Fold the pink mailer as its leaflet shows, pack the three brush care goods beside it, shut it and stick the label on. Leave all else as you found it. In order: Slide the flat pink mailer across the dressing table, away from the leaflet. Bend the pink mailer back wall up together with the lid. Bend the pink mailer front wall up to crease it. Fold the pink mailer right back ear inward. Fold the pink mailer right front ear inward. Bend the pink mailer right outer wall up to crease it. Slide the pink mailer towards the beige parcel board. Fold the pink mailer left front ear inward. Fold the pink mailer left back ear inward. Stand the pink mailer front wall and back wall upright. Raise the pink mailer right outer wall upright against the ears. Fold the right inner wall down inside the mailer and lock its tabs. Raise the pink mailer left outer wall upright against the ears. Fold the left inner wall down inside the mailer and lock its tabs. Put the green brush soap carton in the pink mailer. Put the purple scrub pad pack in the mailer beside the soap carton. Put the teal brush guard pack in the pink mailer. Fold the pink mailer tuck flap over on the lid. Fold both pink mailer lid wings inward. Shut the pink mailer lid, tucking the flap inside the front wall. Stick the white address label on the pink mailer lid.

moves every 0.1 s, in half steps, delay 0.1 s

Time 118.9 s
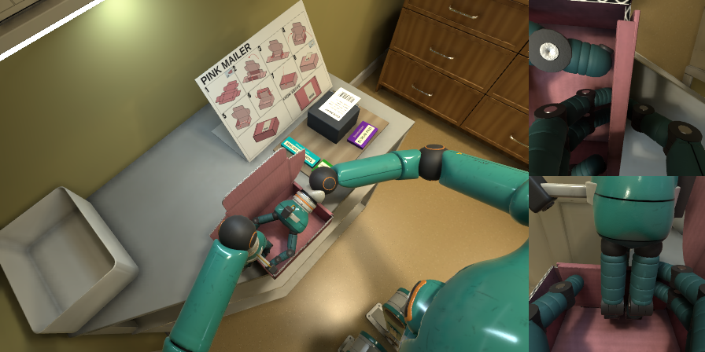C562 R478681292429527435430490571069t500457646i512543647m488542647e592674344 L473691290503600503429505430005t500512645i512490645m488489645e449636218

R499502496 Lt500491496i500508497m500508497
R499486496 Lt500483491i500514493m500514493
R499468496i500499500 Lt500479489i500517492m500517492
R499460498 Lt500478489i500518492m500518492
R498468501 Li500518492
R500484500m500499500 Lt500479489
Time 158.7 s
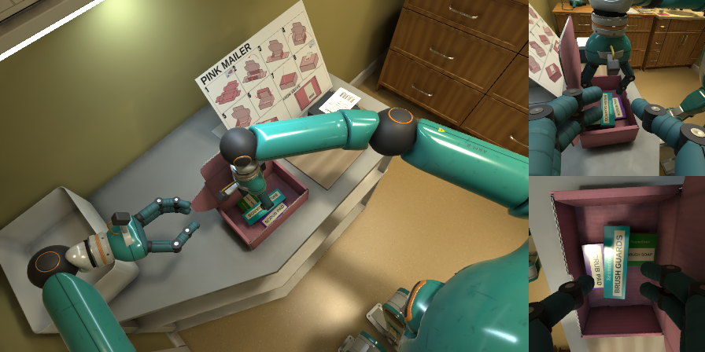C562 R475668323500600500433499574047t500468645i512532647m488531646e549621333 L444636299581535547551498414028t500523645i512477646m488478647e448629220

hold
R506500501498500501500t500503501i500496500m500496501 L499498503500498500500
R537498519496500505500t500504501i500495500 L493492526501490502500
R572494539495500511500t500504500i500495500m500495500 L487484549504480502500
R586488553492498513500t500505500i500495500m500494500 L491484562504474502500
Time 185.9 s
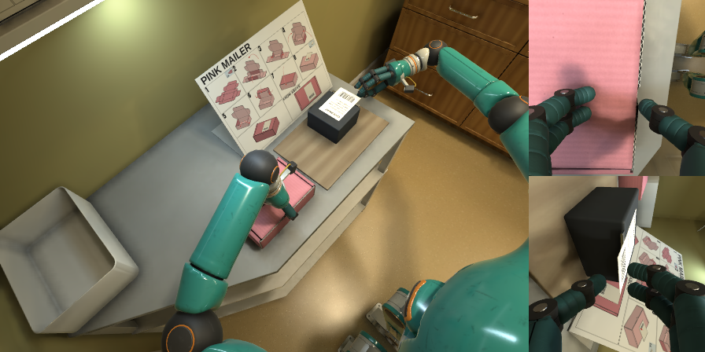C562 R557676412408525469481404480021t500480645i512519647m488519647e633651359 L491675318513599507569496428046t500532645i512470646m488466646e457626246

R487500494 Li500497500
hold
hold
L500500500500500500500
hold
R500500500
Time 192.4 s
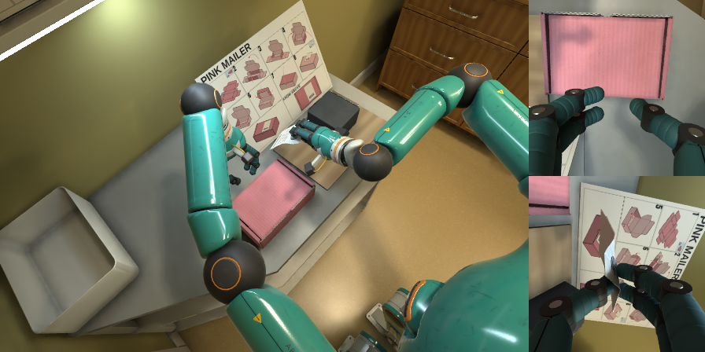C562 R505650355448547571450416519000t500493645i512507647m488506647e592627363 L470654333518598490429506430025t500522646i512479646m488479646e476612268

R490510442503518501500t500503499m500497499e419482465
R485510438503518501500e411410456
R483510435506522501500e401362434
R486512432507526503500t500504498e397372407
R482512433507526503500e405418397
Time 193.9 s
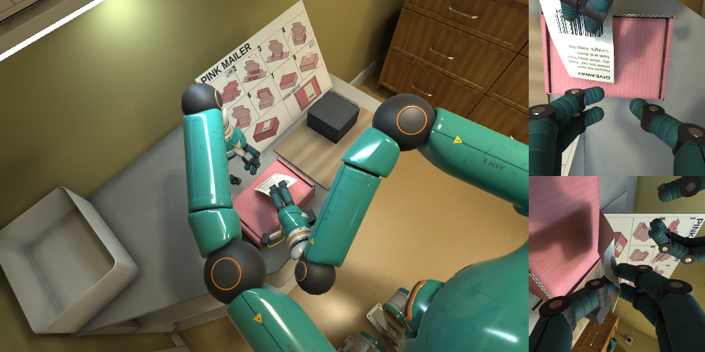C562 R492658322475538589462411527000t500493645i512507647m488506647e546601323 L470654333518598490429506430025t500522646i512479646m488479646e476612268

hold
R500498500
hold
hold
hold
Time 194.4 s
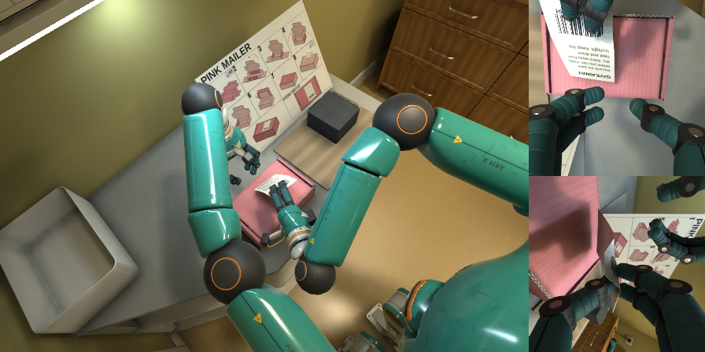C562 R492658322475538589462411527000t500493645i512507647m488506647e546600323 L470654333518598490429506430025t500522646i512479646m488479646e476612268

R500512500499496498500e499492496 L513512513499500498500
R501524502498492497500e499486491 L527524525498500497500
R505528504498492497500e500486493 L532530529497500495500
R504526502496492498500e501492497 L528528524497500495500
R501526502495494496500e499494496 L523532516498500497500
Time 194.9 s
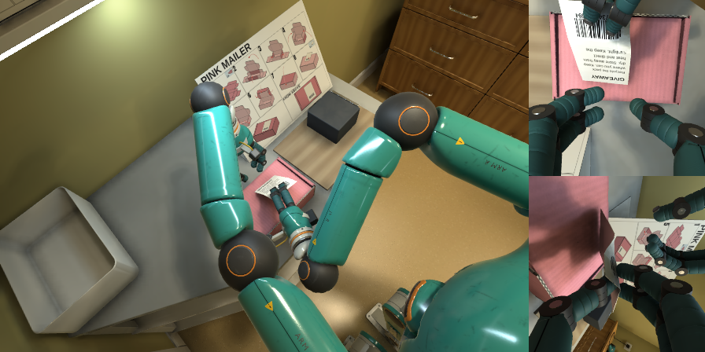C562 R493663322471539587459413526000t500493645i512507647m488506647e546598322 L475659338521597488429507430025t500522646i512479646m488479646e485614275

R499524503e497500495 L517530511498500497500
R498524501497498495500e495506496 L511534502
R500524500 L509534499499500498500
R500520500495500496500 L508536494
R499520498 L512536489
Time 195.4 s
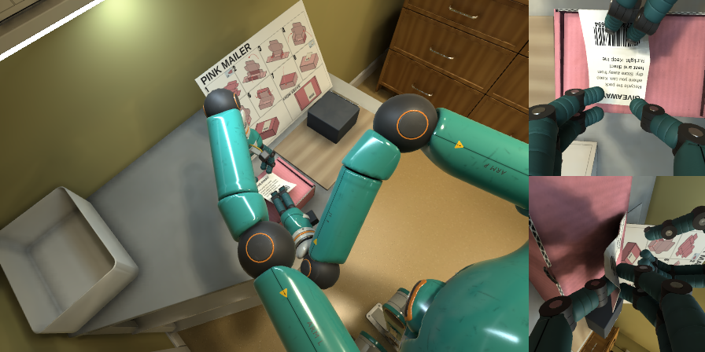C562 R493669322470543585455415528000t500493645i512507647m488506647e545600321 L479668339523596487429507429025t500522646i512479646m488479646e486619275

R500510500 L508530490
R500504500499500498500 L504526495
L503520498
L502518499
L500516500
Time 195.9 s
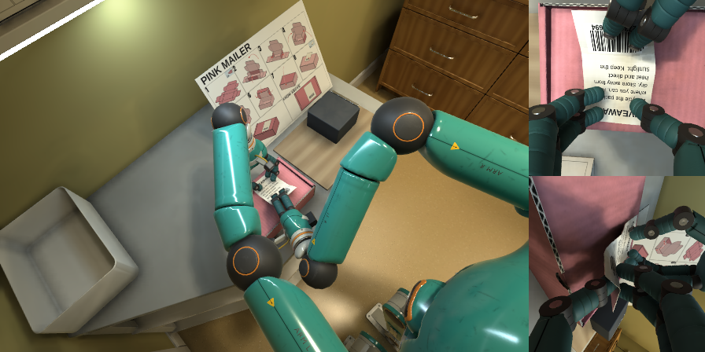C562 R493672322471545584454416529000t500493645i512507647m488506647e545601321 L481675338523596487430507429025t500522645i512479646m488479646e481623272

L500518500
hold
L499518498
Ri500496498m500496498 Lm500499501
hold
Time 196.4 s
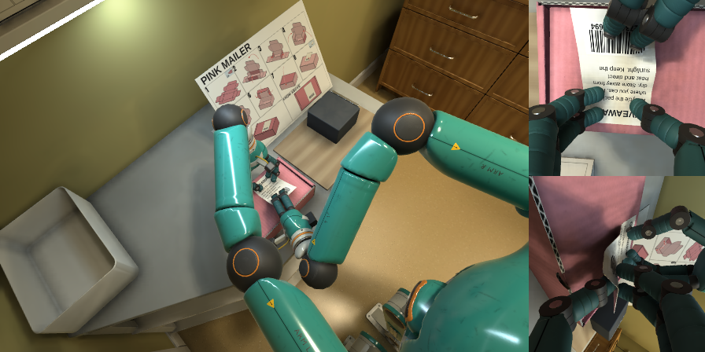C562 R493672322471545585454416529000t500493645i512507647m488506647e545601321 L481675338523596487430507429025t500522645i512479646m488479646e481623272

Rt500503499i500497499m500497499 Lt500501501m500499502
Rt500501500i500499500m500499500 L500522500
Rt500499500i500501500m500501500 L500526500
Rt500498500i500502500m500502500 L499528498t500501501
R501500502t500497500i500504500m500504500
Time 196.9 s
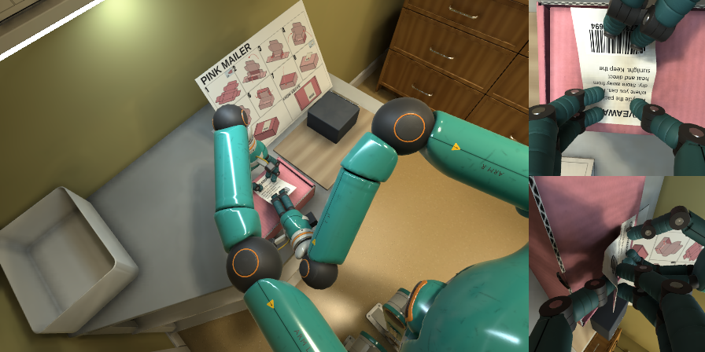C562 R493671322471545585454416529000t500492646i512507647m488506647e545601321 L481675338523597488430508429025t500522645i512479646m488479646e481624272

R503500498t500496500i500505500m500505500 Lt500502501
R508500494t500488499i500510500m500512500 Lm500499502
R512500489t500488499e496492491
R518500483t500490498e498484482 Lm500498503
R527498475t500495498m500503500e494476473
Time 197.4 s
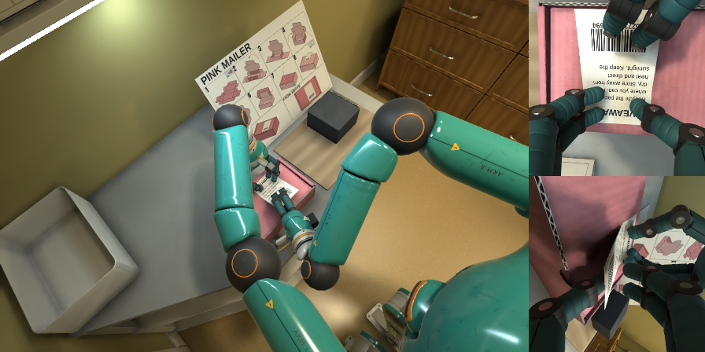C562 R494672322471544585455416529021t500478647i512517647m488517647e545600320 L481675338523596487429508430025t500522645i512479646m488480646e481624272

R531492474t500497498e496466469
R537492483t500499498e502464477 Lm500495503
R541486497t500501498e511464495 L494528499t500504502m500494503
R548470525t500502499e529458526
R556464552t500503499e546452547 Lt500504502m500493503
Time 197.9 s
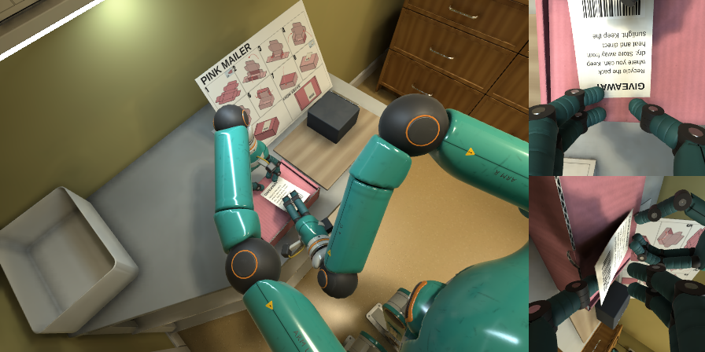C562 R503669319471545585454416529026t500476644i512519647m488519647e547590318 L482675338523597488429508430023t500521645i512479646m488482646e481624272

R558458562496502498500t500503500e559448557 Lt500505502m500493503
R557458563492504496500t500503500e571450563 L494526499m500492503
R556460566488506493500 L496512498t500506502m500491503
R554462570486506493500t500502501 L498496497
R552460574484506491500 L508488487t500506502m500491503
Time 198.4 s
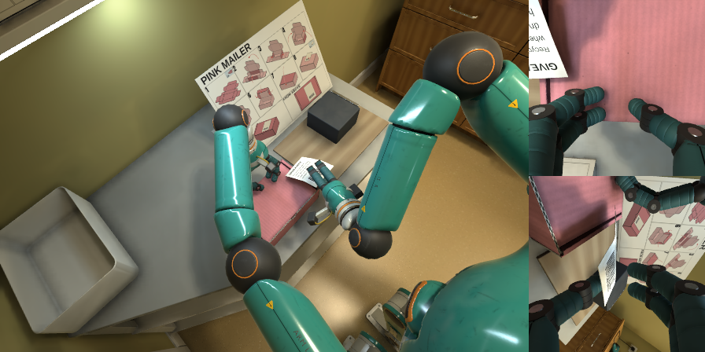C562 R518658334474550583453419534022t500479644i512519647m488519647e563579332 L481675338523596488429508430024t500521645i512479646m488481646e481624272

R551462569487506492500t500501501 L523484477t500502500e467498472
R532476541492504496500 L530496470t500498499m500503499e462504465
R511494512t500500501 L529512471t500496498m500506497
L516528480t500497499m500506498
L503532493
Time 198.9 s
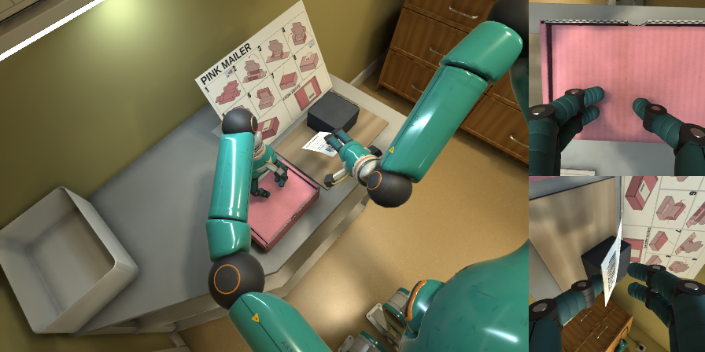C562 R528651347479559578450425543021t500481645i512519647m488519647e584573343 L487674332523596487429507429030t500524646i512479646m488476648e473625266

L499524498t500499500m500501500
L499520498499500498500
L499510498499500498500m500502500
L501496497t500498500i500501500
L513488487t500495498i500504499m500504499
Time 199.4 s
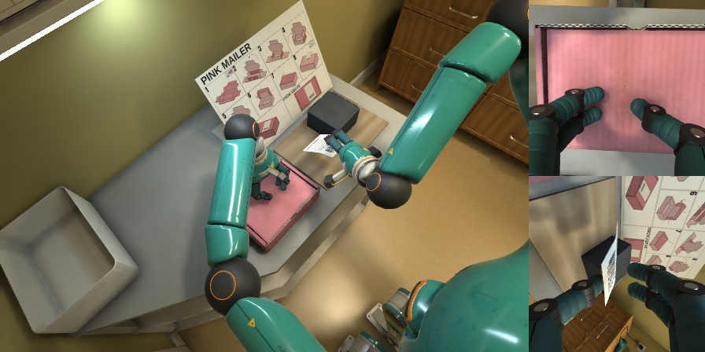C562 R528651347480559578450425543021t500480646i512519647m488519647e583573343 L488676331523596488430508429027t500523645i512479646m488477646e472627264

R500498500 L525482476t500492497i500506498m500506498
Rt500499500 L529496471t500501500i500499500m500500501
L525512473m500498501
L516526484t500505502
Rt500500499 L507530496
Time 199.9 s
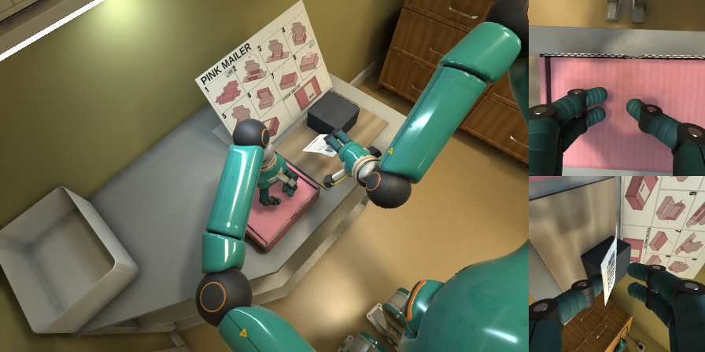C562 R528651347480559578450425543022t500480646i512519647m488519647e583573343 L494675325523596487429508430023t500521645i512481646m488480646e467629260

L502522499
Lt500501501
Lm500498501
Lt500502501
Lm500498502
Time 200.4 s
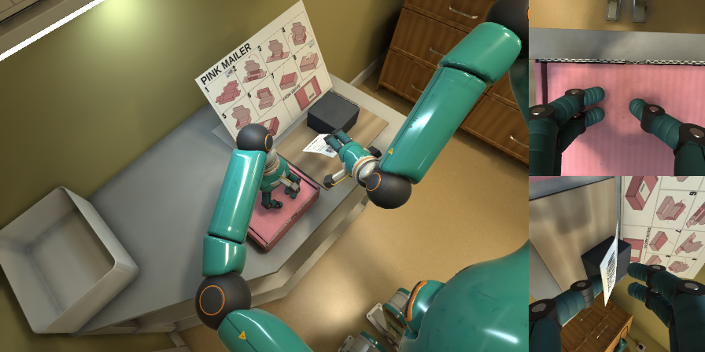C562 R528651347480559578450425543022t500480645i512519647m488519647e583573343 L494676325523597488430508430024t500521645i512480646m488480645e467629260

Lt500502502m500497502
hold
Lt500502502
Lt500503502
R498502504t500500501 Lm500496503
hold
Lt500504502
Lm500495502
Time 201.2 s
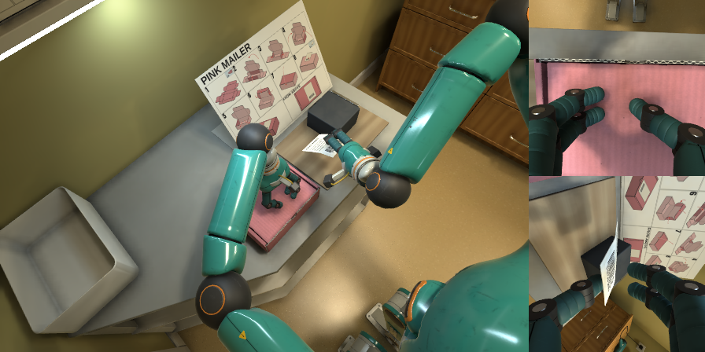C562 R528651347480559578450425543022t500480646i512519647m488519647e583573343 L494676325523597488429508430024t500522645i512480646m488481646e468629260

Lm500494502
hold
Rt500492500i500508500m500508500 L499514498t500512501i500492500m500485502
Rt500481499i500516499m500516499 L499498498t500524501i500483501m500474501
Rt500476498i500518499m500518499 L498480497t500527500i500484500m500470500e497482499
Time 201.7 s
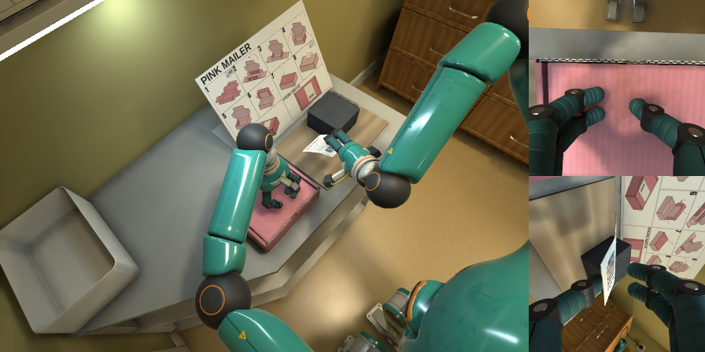C562 R528652347480559578450425543028t500476646i512522647m488522647e583573343 L494676325523596487429508429030t500524646i512476646m488477647e468629260

Rt500478498i500513500m500513500 L497462495t500523498i500489500m500479498
Rt500485498i500507500m500507500 L489450483t500503499m500498499e486466486
Rt500492499 L478452467t500494500m500507500e474460472
Rt500498500 L465450451t500491500m500509500e464458454
Rt500502500 L455448436t500494500e459452438
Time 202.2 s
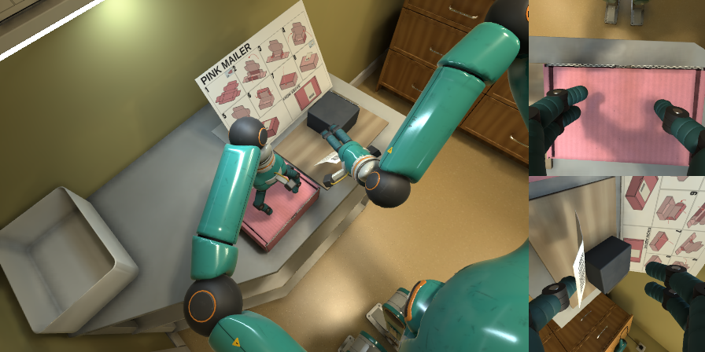C562 R528651347480559578450425543069t500451644i512537647m488537647e583573343 L492666320523596487429508430068t500545645i512463647m488456647e464622256

Rt500505501 L447446420e455454422
Rt500506501 L438442407e457446406
R500500500t500506501 L449454424t500499500e471456423
Rt500506501 L474478462
Rt500505501
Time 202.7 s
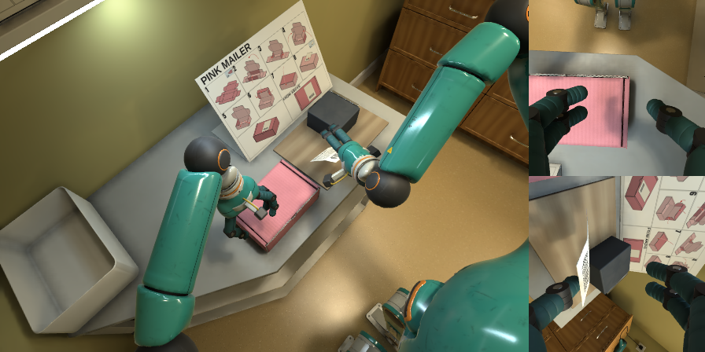C562 R528651347479558578450425543064t500457645i512537647m488537647e583573343 L477651299523596488430508429060t500539645i512463647m488462646e453609234

Rt500504501
Rt500503500
L500500500
hold
R501500497
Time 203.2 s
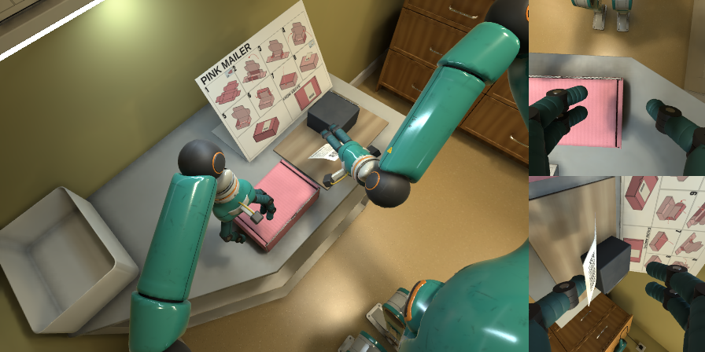C562 R528651347480559578450425543059t500462646i512537647m488537647e583573343 L477651299523596487429508430059t500539645i512463647m488462646e453609234

hold
hold
Rt500499500
hold
R500498500t500501500i500496500m500496500 L499500503t500496500i500504500m500504500
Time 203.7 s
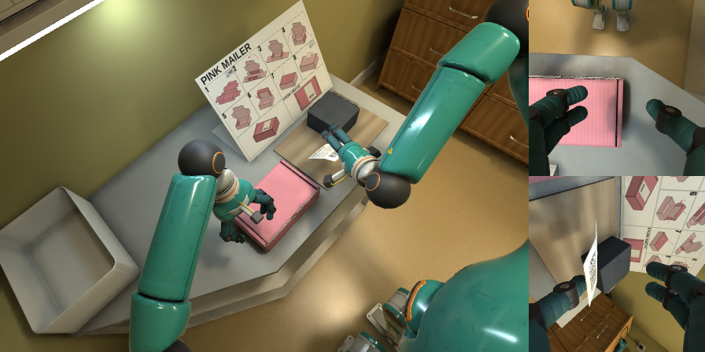C562 R528651347480559578450425543058t500462645i512537647m488537647e583573343 L477651299523596487429508430059t500539645i512463647m488462646e453609234

R500490500t500501500i500488500m500488500 L497502517t500488500i500512500m500512500
R499480498t500501500i500488500m500488500 L495504532501498502500t500488500m500512500
R485484488499500498500t500499500i500488500m500488500 L496504541t500488500i500512500m500512500
R467494476499498496500i500488500m500488500 L494504542502500503500t500496499i500503499m500503499
R442498460498498494500t500509499i500496499m500496499 L491504540502500503500t500485495i500511497m500511497
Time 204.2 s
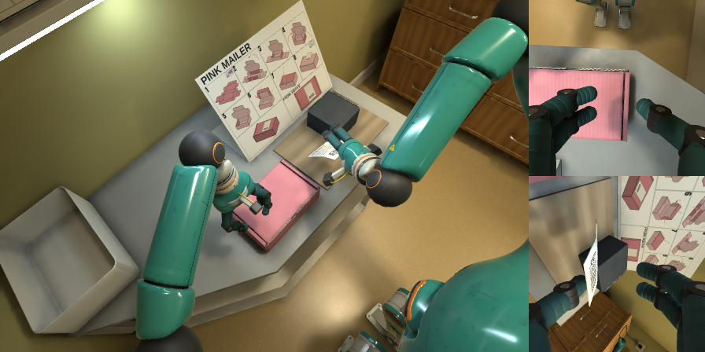C562 R527648346480559578450425544047t500462645i512526647m488526647e583571342 L476652305523596488430508429037t500527646i512474647m488473647e455609240

R424500447t500522495i500490496m500490496 L492504539502498503500t500499500i500501500m500501500
R421504447499500496500t500533489i500483492m500483492e426512451 L493504541t500488497i500509498m500509498
R425508452498498494500t500529488i500482492m500482492e433514451 L495504539t500504503i500499502m500499502
R427516455497498495500t500523490i500481493m500481493e438522455 L495504539502500503500t500495499i500504499m500504499
R432522459497498495500t500512496i500486496m500486496 L493504540t500506502i500497501m500498501
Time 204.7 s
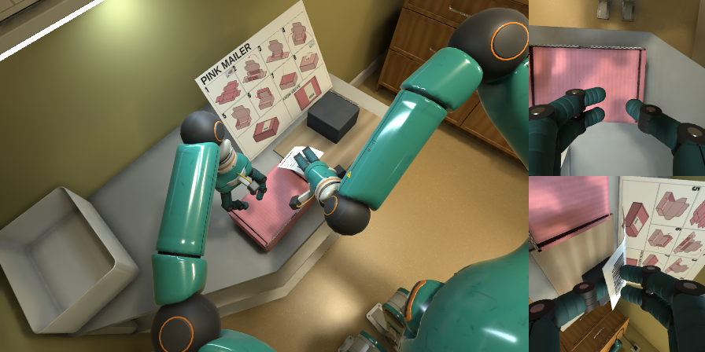C562 R508649333482561577446428544000t500491637i512508640m488508640e565574331 L474653316522597489430507429018t500517643i512482645m488481645e460610250

R446522462t500505501i500491499m500491499 L493506540502498503500t500504501i500498501m500499501
R458514466499498498500t500504501m500493499 L493504541
R468510471t500501502i500495500m500496500 L495502539502500503500
R478506478t500496503i500499501m500500501 L496502537501500504500
R489502488t500494503i500501501m500502501 L498504523
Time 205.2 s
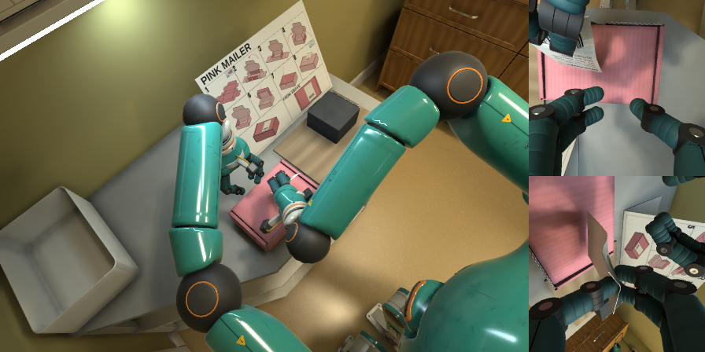C562 R493654322484563576443431545000t500492640i512505644m488505643e552582321 L472654328519598490431506428026t500522645i512479647m488479647e470609262

Rt500493503i500503501m500504502 L498502508
Rt500492503i500505502m500505502
Rt500493504i500511503m500511503
R498500501t500495503i500510502
Rt500496502
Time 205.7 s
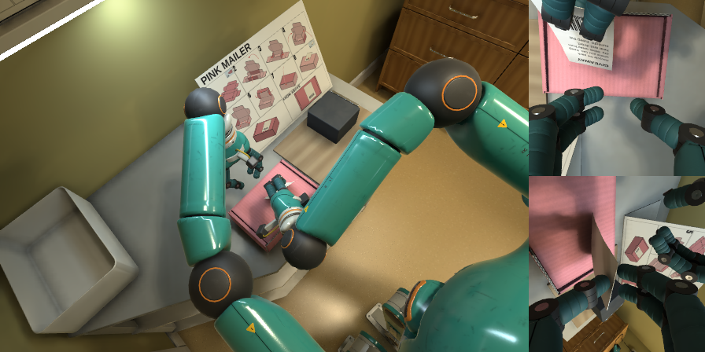C562 R493654321483563576443431545013t500482645i512512646m488512646e552582320 L472654330518598490431506428026t500522645i512479647m488479647e471609263

Rt500498501
hold
Rm500501500
hold
Rt500501500
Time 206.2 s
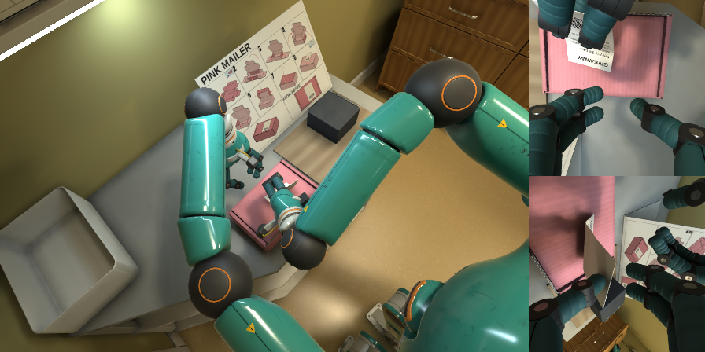C562 R492654321483563576443431545020t500480646i512517647m488517647e552582320 L472654330518598490431506428026t500522645i512479647m488479647e471609263

hold
Rt500502499
hold
hold
Rt500501499 L502498499
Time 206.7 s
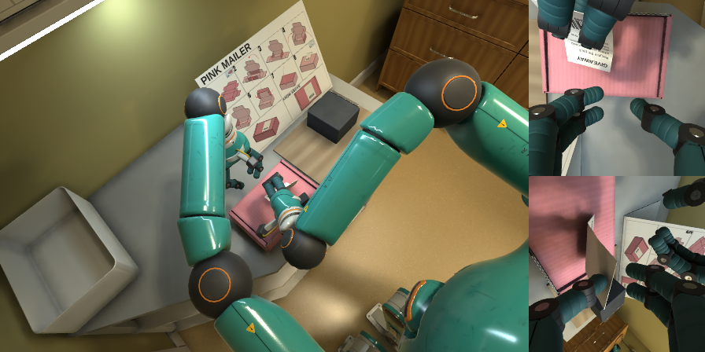C562 R493654321483563576443431545019t500482646i512517647m488517647e552582320 L472654330518598490431506428026t500522645i512479647m488479647e471609263

hold
hold
hold
hold
hold
Rt500499501
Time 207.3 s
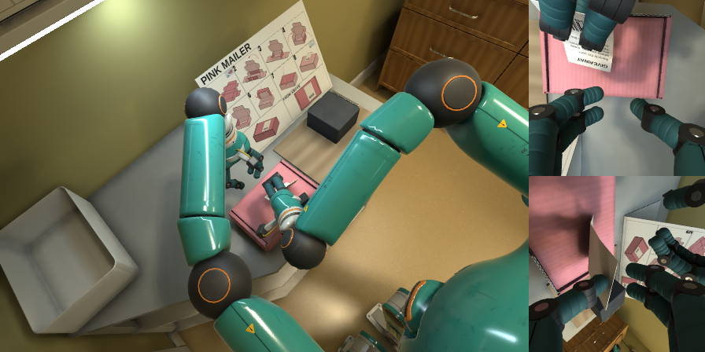C562 R493654321483563576443431545018t500482645i512517647m488517647e552582320 L472654330518598490431506428026t500522645i512479647m488479647e471609263

hold
hold
hold
hold
R500492500 L491498489
